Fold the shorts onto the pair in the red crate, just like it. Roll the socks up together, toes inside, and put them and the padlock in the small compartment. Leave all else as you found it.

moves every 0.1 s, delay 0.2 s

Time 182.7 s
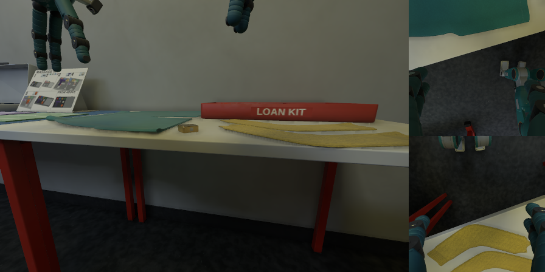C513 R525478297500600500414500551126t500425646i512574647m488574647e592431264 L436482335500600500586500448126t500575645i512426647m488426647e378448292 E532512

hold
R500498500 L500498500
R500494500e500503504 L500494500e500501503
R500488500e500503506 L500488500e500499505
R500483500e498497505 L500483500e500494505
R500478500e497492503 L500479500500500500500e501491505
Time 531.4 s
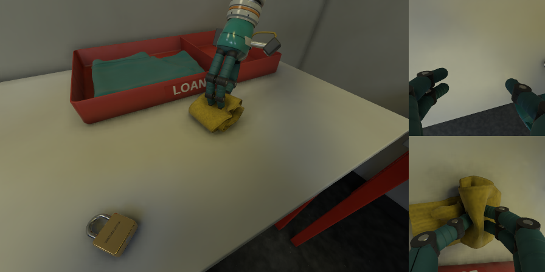C545 R508553329477589461454455423012t500485645i512514647m488514647e580458332 L406516255496598517598501518078t500548646i512453647m488453647e390480176 E460545

R502499503511500494500i500504500m500503500
R502500503511500493500t500496500i500504500m500504500
R501500502510500493500i500503500
R501500502510500494500t500497500i500504500m500503500
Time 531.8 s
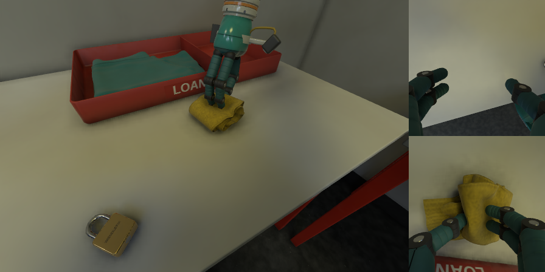C545 R509553331486596477451473417024t500479646i512520647m488520647e578453332 L406516255496598517598501518078t500548646i512453647m488453647e390480176 E460545

R502500503509500495500t500497500m500503500e489491500
R502501503508500495500t500497500i500504500m500504500
R501501503507500495500t500496500i500504500m500504500
R502501503506500496500m500504500
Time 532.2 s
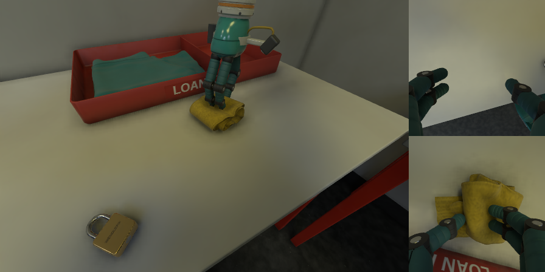C545 R510553333494599492449490414032t500475646i512524647m488524647e573449332 L406516255496598517598501518078t500548646i512453647m488453647e390480176 E460545

R501500502504500498500
hold
hold
hold
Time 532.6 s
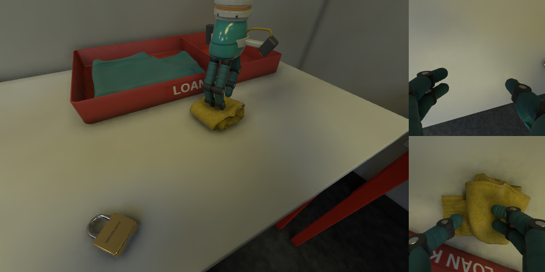C545 R511553334499600499449498414039t500472646i512527647m488528647e570448332 L406516255496598517598500518078t500548646i512453647m488453647e390480176 E460545

R500497500501501499500
R500493500503501498500t500499500i500501500m500501500
R499491498505501497500
R498490497506503496500t500497500i500502500m500502500
R496490495505504497500i500502500m500501500
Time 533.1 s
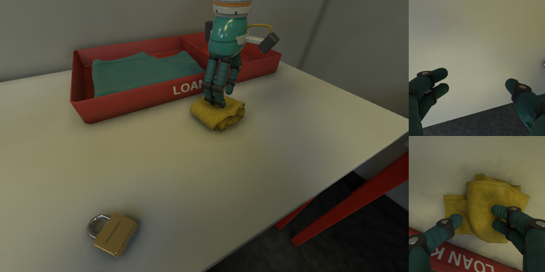C545 R511551334501600502448502414040t500471646i512528647m488529647e570447332 L406516255496598517598501518078t500548646i512453647m488453647e390480176 E460545

R495492494503505498500i500503500m500501500
R494495492501506499500t500499500i500502500m500501500
R492496491500506500500t500499500i500502500
R493497491500504500500m500501500
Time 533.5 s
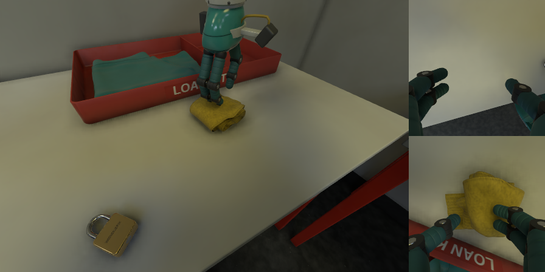C545 R509548331505600508443509418045t500469646i512530647m488530647e567444332 L406516255496598517598501518078t500548646i512453647m488453647e390480176 E460545

R494499493500503500500
R496500496
hold
hold
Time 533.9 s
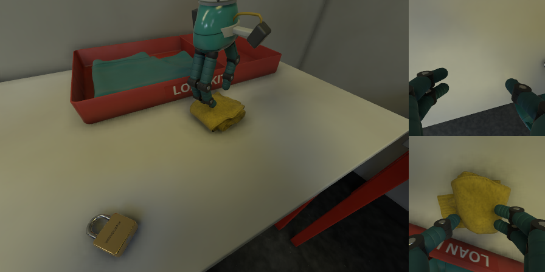C545 R507547328505600508438509422046t500468646i512531647m488531647e564444332 L406516255496598517598501518078t500548646i512453647m488453647e390480176 E460545

hold
R498501498501501499500
R496501495502501498500t500499500i500501500m500501500
R493502493503502497500
R492503491504502497500t500498500m500502500e478498500
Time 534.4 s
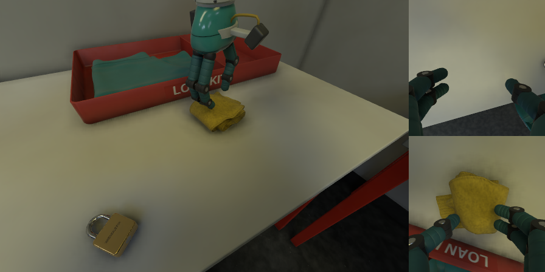C545 R506547327506599509437511423046t500468646i512532647m488531647e562444332 L406516255496598517598501518078t500548646i512453647m488453647e390480176 E460545

R492505491504503496500i500501500
R493506491505503496500i500501500
R494506494505503496500i500501500
R496508495504502497500
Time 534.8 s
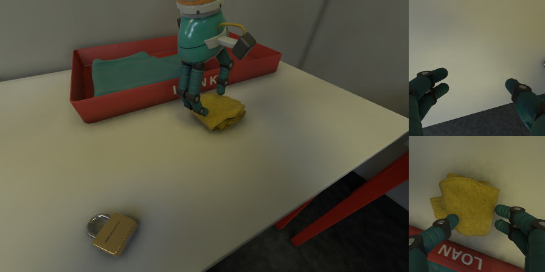C545 R503548324512598514435519426049t500466646i512532647m488533647e553444332 L406516255496598517598500518078t500548646i512453647m488453647e390480176 E460545

R498510497502502498500
R499511498501501498500
R499512499501501499500
R499512499502501499500
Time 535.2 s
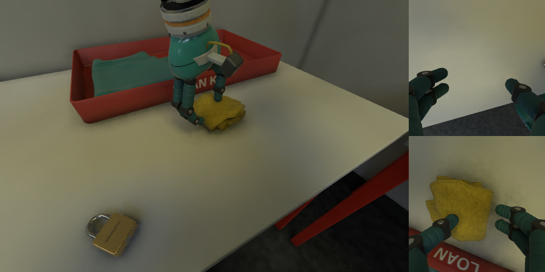C545 R501552322517597518434525429050t500466646i512533647m488533647e545446332 L406516255496598517598501518078t500548646i512453647m488453647e390479176 E460545

R500510499
R500507500t500501500m500499500
R501504501500500499500t500505499i500497499m500497499
R501502501501500499500t500504500i500497500m500496500
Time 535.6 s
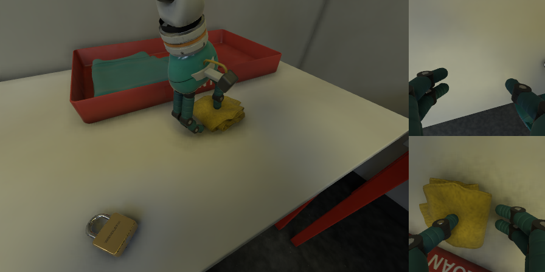C545 R501557321518596520434527430050t500466646i512533647m488533647e542450332 L406516255496598517598501518078t500548646i512453647m488453647e390479176 E460545

R502502502501500499500t500504499i500497499
R502501502501500499500t500510498i500492499m500492499
R502501502501500499500t500501500i500499500m500499500
R502501501502500498500t500506499i500496500m500495499
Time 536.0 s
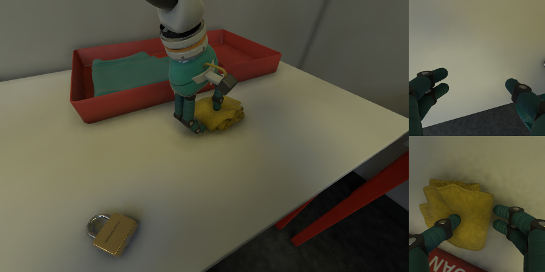C545 R502558322520596521434529431043t500470645i512530646m488529647e541451331 L406516255496598517598501518078t500548646i512453647m488453647e390479176 E460545

R502501501503500497500t500513497i500491498m500490498
R501500502503500498500t500521493i500484496m500484496
R502500502502500498500t500519493i500485496m500485496
R502500502502500498500t500514495i500488497m500488497
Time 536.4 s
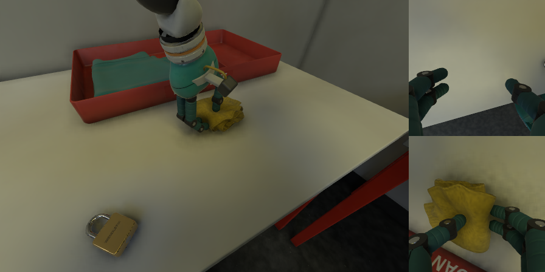C545 R503558323523594525435534432025t500480643i512522645m488521645e539451331 L406516255496598517598501518078t500548646i512453647m488453647e390480176 E460545

R501500502502500498500t500511497i500490498m500490498
R501500502502500498500m500490497
R502500502t500512496i500490498m500489497
R502500502501500499500t500513495i500489497
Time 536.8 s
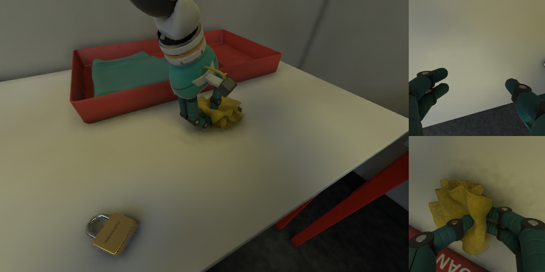C545 R503557324526593528436538433009t500488642i512514644m488514644e537451331 L406516255496598517598501518078t500548646i512453647m488453647e390479176 E460545

R502500502501500499500t500514494m500488496
R501500502t500515494i500489496
Ri500488496m500487495
Rt500515493
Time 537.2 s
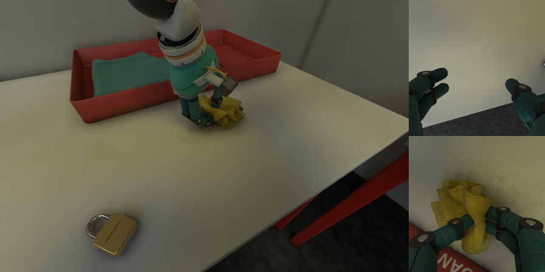C545 R504557324527592529437540433008t500488643i512513645m488513645e537451330 L406516255496598517598501518078t500548646i512453647m488453647e390479176 E460545

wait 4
R501495501499502502500
R501489501497504504500
R501483502495506505500
R502478503494508507500t500516492i500488495m500487495e526482501
